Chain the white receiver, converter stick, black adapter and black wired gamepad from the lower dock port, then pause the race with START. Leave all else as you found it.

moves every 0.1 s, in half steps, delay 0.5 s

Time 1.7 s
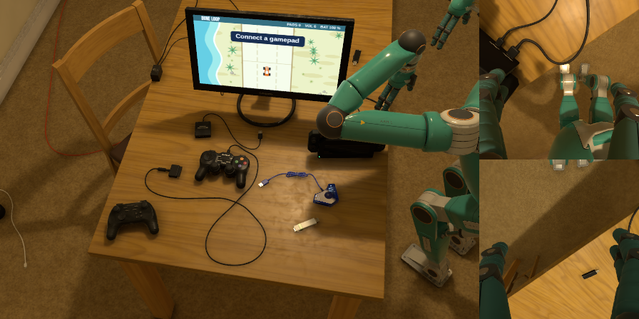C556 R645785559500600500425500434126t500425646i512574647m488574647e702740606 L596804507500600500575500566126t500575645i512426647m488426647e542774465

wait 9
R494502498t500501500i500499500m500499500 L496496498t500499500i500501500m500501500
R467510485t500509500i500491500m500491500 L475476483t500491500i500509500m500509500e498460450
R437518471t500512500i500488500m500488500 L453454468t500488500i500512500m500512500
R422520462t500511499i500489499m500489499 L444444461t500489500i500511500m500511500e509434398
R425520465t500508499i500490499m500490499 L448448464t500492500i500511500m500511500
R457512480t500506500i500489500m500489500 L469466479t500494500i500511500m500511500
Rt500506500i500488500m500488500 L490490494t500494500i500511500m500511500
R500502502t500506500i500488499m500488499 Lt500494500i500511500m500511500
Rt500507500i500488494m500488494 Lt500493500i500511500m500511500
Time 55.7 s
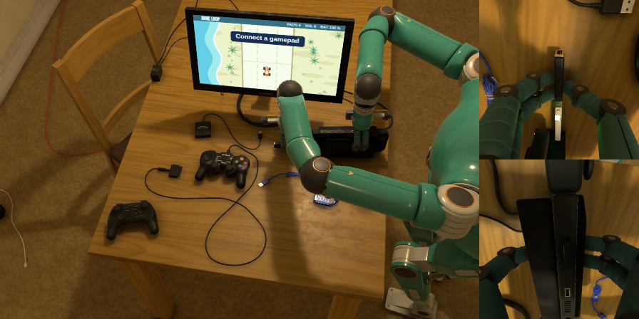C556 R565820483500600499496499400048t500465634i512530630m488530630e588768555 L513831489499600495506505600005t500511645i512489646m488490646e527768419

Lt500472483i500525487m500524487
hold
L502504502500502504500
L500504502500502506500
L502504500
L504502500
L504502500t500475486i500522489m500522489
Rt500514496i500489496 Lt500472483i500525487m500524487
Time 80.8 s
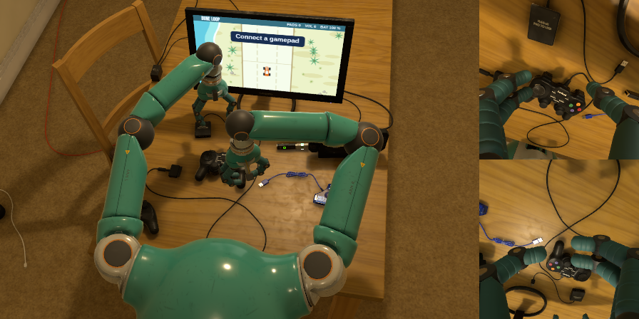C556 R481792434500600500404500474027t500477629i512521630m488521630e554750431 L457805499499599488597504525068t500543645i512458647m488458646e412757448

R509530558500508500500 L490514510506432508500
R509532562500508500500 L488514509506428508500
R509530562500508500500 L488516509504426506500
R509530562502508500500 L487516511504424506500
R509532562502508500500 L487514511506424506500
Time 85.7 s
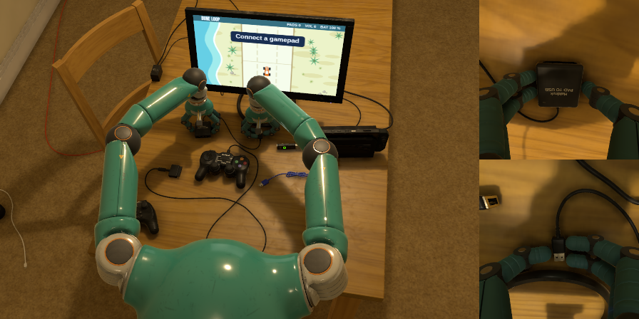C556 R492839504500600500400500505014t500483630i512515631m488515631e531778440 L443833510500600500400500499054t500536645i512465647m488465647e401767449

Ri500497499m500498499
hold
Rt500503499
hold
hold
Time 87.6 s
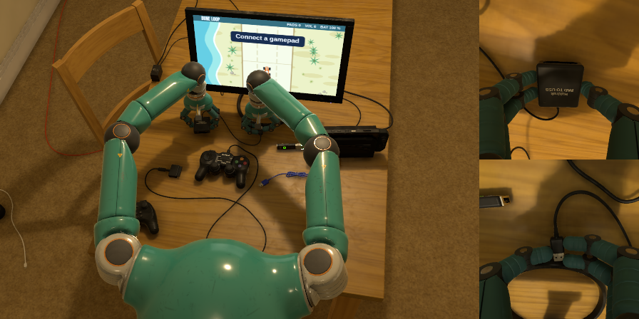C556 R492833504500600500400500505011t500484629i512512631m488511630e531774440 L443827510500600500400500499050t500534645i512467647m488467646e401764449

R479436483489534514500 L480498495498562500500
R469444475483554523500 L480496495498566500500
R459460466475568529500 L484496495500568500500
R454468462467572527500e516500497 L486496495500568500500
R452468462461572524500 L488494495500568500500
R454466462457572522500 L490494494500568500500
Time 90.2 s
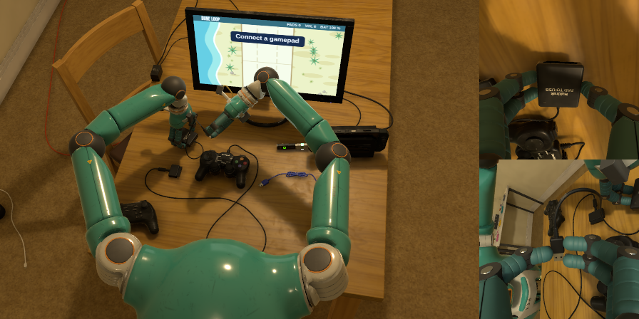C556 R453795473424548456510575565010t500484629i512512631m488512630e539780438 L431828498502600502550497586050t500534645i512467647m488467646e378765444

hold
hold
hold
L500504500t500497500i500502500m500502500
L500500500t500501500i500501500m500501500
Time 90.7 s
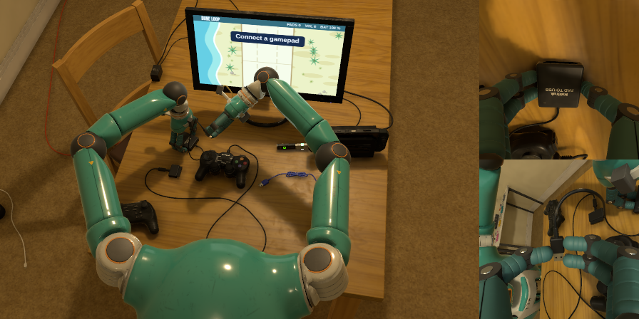C556 R453795473424548456510575565010t500484629i512512631m488512630e539780438 L431833498502600502550497587050t500534645i512467647m488467646e379768444

Lt500502500i500498500m500498500
Lt500503500i500497500m500497500
Lt500503500i500496500m500496500
Lt500505500i500493500m500494500
Li500493500
Lt500503500i500493500
L500498500
L500484500
L500466500i500500501e500478498
L500446498502502500500i500502500e496464494
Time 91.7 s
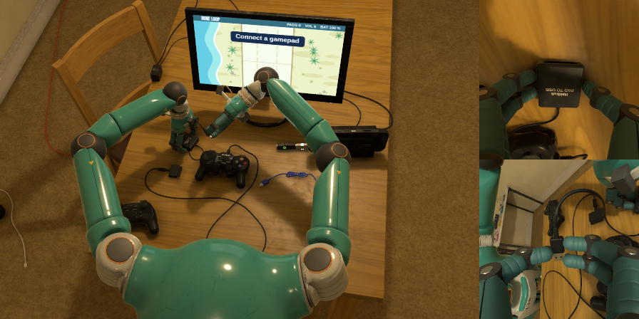C556 R453795473424548456510575565010t500484629i512512631m488512630e539780438 L431833498502600502550497587059t500539645i512463646m488463646e379768444

L496430496504502500500t500496500i500504500m500504500e490466492
L490416492512506499500t500488500i500512500m500512500e473464483
L487410487518510497500t500488500i500512500e461456474
L487406483520510497500t500488500i500512500m500512500
Ri500496498 L489406479520510499500t500488500i500512500m500512500
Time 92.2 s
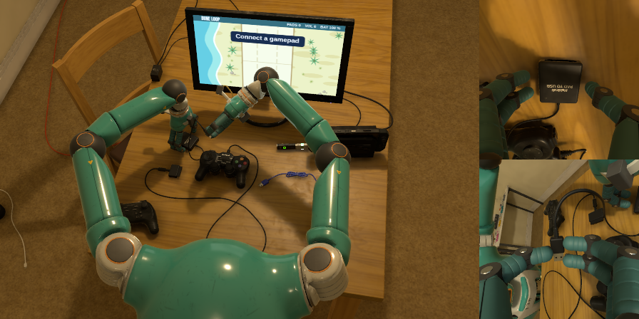C556 R453795473424548456510575565010t500484629i512512631m488512630e539780438 L431829498502600502550497587066t500542645i512456647m488460646e378765444

L493408474522512499500t500490500i500512500m500511500
L498410466522512497500t500495500i500505500m500505500
L504416454522512497500t500497500i500506500m500503500
L514424447524514497500t500497499i500502499
L529438441526514497500t500499500i500503500
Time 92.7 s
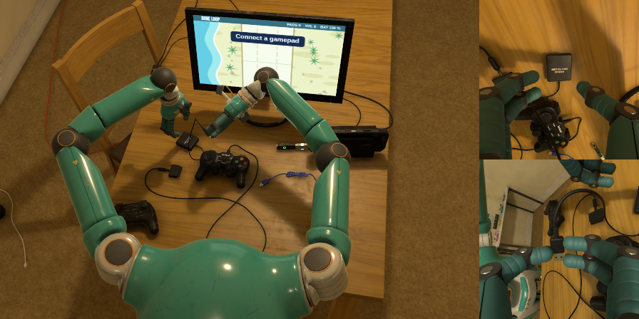C556 R453795473424548456510575565010t500484629i512512631m488512630e539780438 L429807495504599515555486582042t500529645i512469647m488471646e371754438

L543454438526514497500t500497499i500502499m500502499e491474480
L557476438524512497500t500501500i500501500m500501500e504478492
L565496445522512497500e516486505
L562514461516510499500
L551526478512508499500
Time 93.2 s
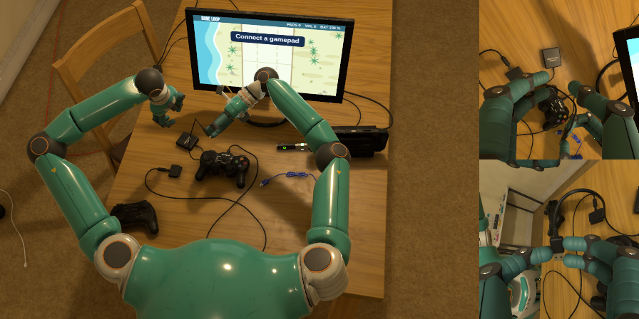C556 R453795473424548456510575565010t500484629i512512630m488512630e539780438 L429783484509593536564467569021t500519645i512480647m488481646e361745429

L532530497508506498500
L512526509
L502514508
L500504504
hold
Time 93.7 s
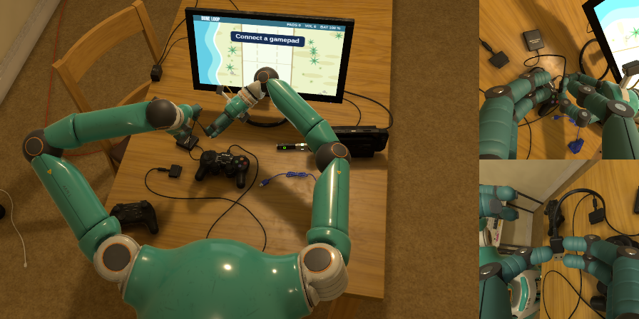C556 R453795473424548456510575565010t500484629i512512630m488512630e539780438 L444778470515583554570453553020t500519645i512482646m488482646e363741428

hold
L502508504
L504516508500502502500
L505524512502504504500
L507526514502504502500
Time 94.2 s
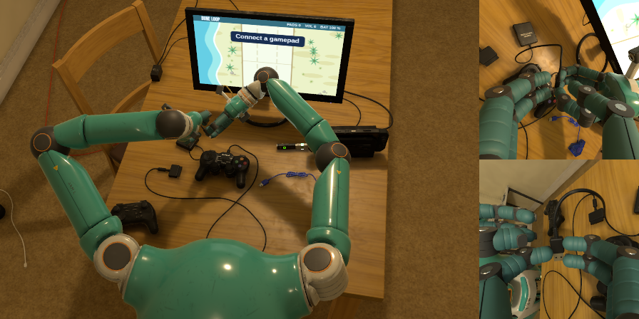C556 R453795473424548456510575565010t500484629i512512630m488512630e539780438 L448783470517581556571450549020t500519645i512482646m488482646e365743431

L510524510502504500500
L508520504
L506512500
L504506500
L502504500
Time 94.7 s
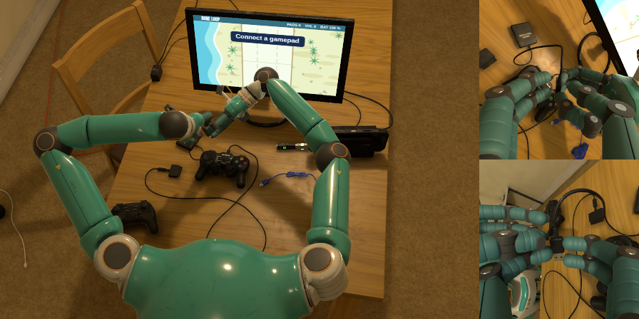C556 R453795473424548456510575565010t500484629i512512630m488512630e539780438 L449786472517581557573451548020t500519645i512482646m488482646e366744432

hold
hold
Lt500497500i500504500m500504500
L500500500500500502500t500496500
Li500504500m500504500
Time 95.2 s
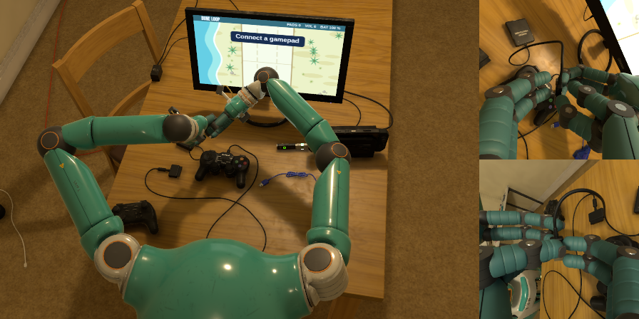C556 R453795473424548456510575565010t500484629i512512630m488512630e539780438 L451790474517580557574451547020t500519645i512482646m488482646e367747434

Lt500496500i500504500m500505500
Lt500496500i500504500
Lt500496500i500504500m500505500
Lt500496500i500505500m500505500
Lt500496500i500505500m500499500
Lt500501500i500505500m500499499
Lt500499500i500501500m500503499
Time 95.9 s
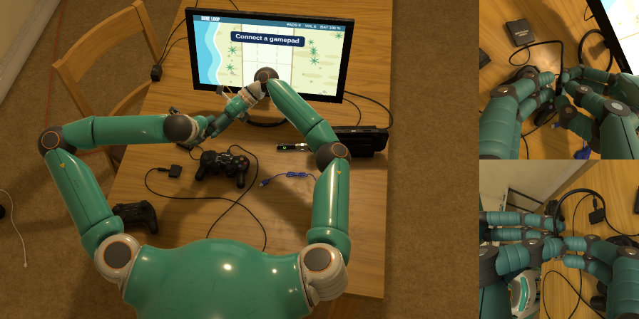C556 R453795473424548456510575565010t500484629i512512630m488512630e539780438 L451791474517580557574451547012t500516645i512486646m488487646e368747434

Lt500488494i500508496m500513495
Lt500476487i500516491m500521491
Lt500469481i500522487m500526487
Lt500471482
Lt500476486i500518490m500521490
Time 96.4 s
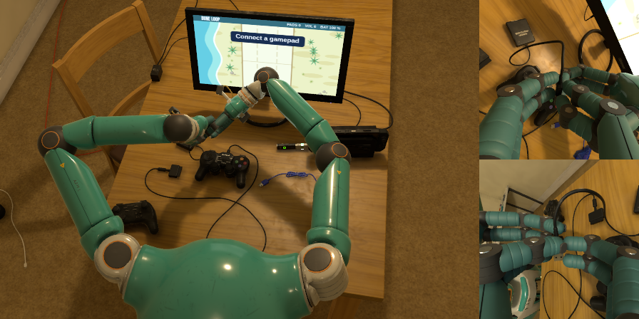C556 R453795473424548456510575565010t500484629i512512630m488511630e539780438 L451791474517580557574452547005t500513646i512492647m488488647e368747434

Lt500480489i500515492m500518491
hold
Rt500502499i500498499m500498500
Rt500501500i500499500m500499500
Rt500499500i500501500m500501500
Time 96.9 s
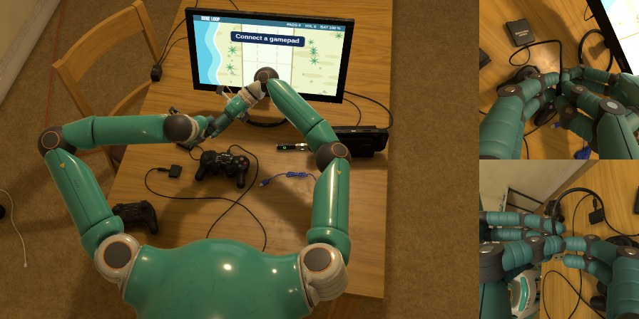C556 R453795473424548456510575565010t500484629i512512630m488512630e539780438 L451791474517580557574452547000t500510644i512494646m488491646e368747434

Rt500498500i500502500m500502500
Rt500497500i500504500m500504500
Rt500495500i500505500m500505500
Rt500494501i500507500m500507500
Rt500494500i500505500m500505500
hold
Rt500499499
R502498500t500501500
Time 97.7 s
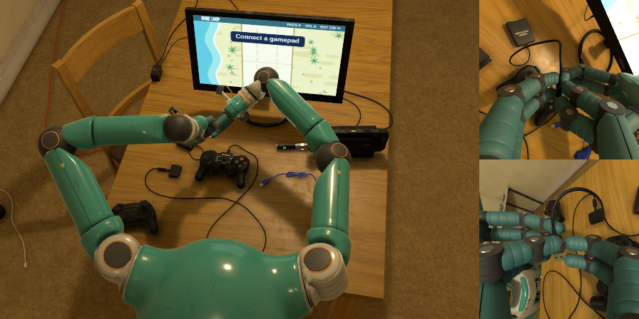C556 R453795473424548456510575565015t500482630i512514631m488514631e539780438 L451791474517580557574451547001t500510644i512493646m488491646e368747434

R516498501t500502500
R530496499
R538496500t500502500
R536498500
R520500501
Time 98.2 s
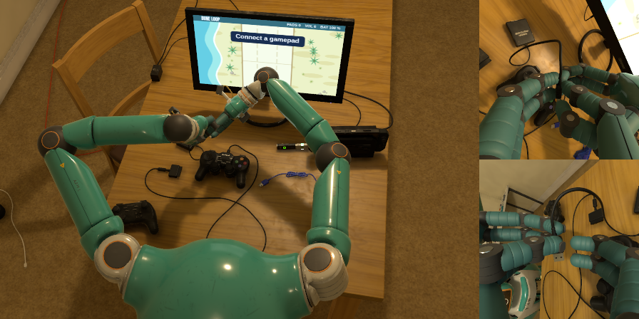C556 R453795473424548456510575565028t500475629i512520631m488520631e539780438 L451791474517580557574451547001t500510644i512493646m488491646e368747434

R506500500
L500500500
hold
R504498502 L502500502498498500500
R520490511 L509504514492490498500
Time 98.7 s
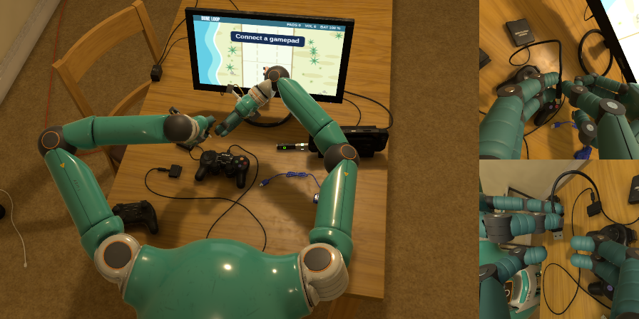C556 R461794473424548456510575565025t500478629i512520631m488520631e545780437 L451791474517580557574451547001t500510644i512493646m488491646e368747434

R541482520502498498500t500496500i500504500m500504500 L517510529484480495500e533496517
R565488519508494492500t500488501i500513501m500513501e514468497 L524514541476470493500
R583498514515492485500t500486507i500520513m500520513 L530516549472464493500
R594506510519490479500t500481515i500518514m500518514 L534518554468462493500
R594512506521488479500t500484514 L534520554468462493500
R592512506521488479500i500507505m500507505 L536522548470462493500
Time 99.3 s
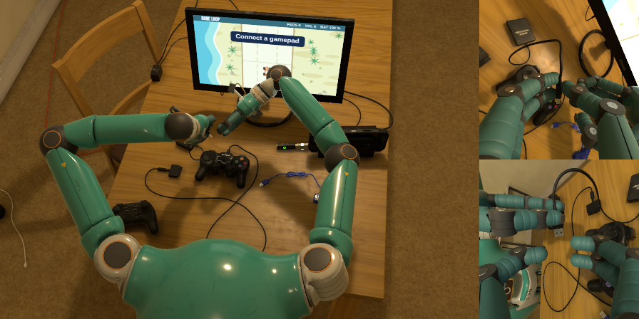C556 R463793474424548456510575565025t500478629i512520631m488520631e545779437 L452791475516582555572452550001t500510644i512493646m488491646e369747435

R592512506521488477500t500496502 L540526538472464493500
R592512506521486477500i500503501m500503501 L549532518476468493500
R592512504521486477500e535472482 L558538499480474493500
R594512504521488477500 L562540491480476495500
R594512504521488479500 L563540489482476495500
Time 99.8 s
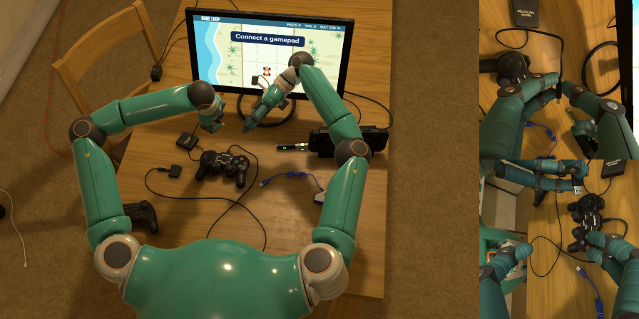C556 R486794478435564458514564576069t500456643i512542644m488542644e552772435 L460796488507594535547466582001t500510644i512493646m488491646e387749443

R592514506519488479500 L563540489482476495500
R590514506519488477500 L558542491482478495500
R592514506521488477500 L546546492486484495500
R592514504521488479500 L534550494492490496500
R592514504521488479500e541490468 L522550497498494498500
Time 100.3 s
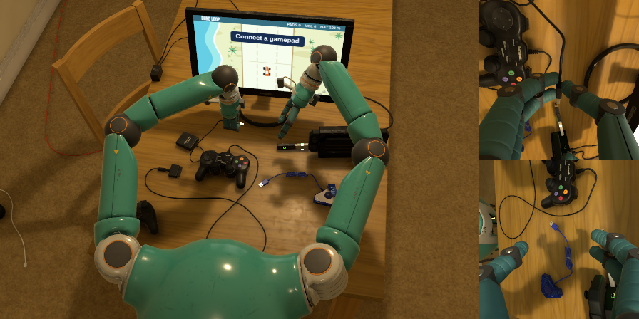C556 R509797480454582466516546587077t500452645i512547646m488547647e562766430 L472804492506599515522484596001t500510644i512493646m488491646e407755448

R592514506521488477500e540484464 L514548499500498500500
R592512506521488477500e540490462 L510548500
R588512504521490479500 L510546500
R572512503517492483500 L508538500
R552508502511494488500 L506526498
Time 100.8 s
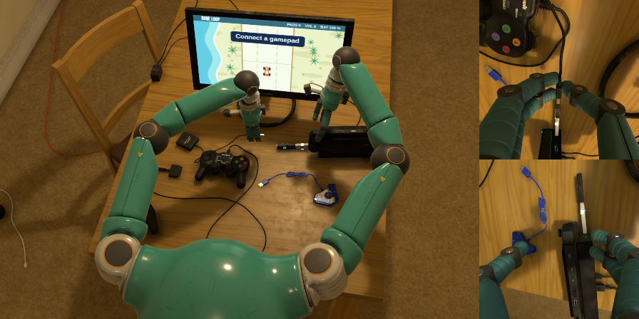C556 R538801482477595480512523597077t500452645i512547646m488547647e572764424 L488817489509600500502500600001t500510644i512493646m488491646e422763448

R526504501506496494500 L502514500
hold
R500500500
hold
R500502502t500503500i500497500m500497500
